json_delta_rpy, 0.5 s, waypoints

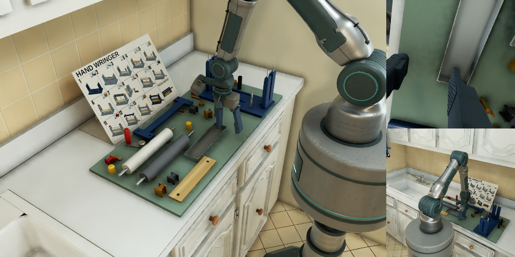R 442 -167 44, 2 0 -100, 94 -33 2, 67. Base. Camera 290 936 852, 18 -78 -60, -98 -22 -2

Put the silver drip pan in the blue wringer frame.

{"arm": {"position": {"x": 58.1, "y": 56.2, "z": 32.9}, "rotation": {"roll": -1.7, "pitch": -4.1, "yaw": -2.6}}, "base": {"forward": 0.2, "left": 0.1, "turn_left": 0.0}}
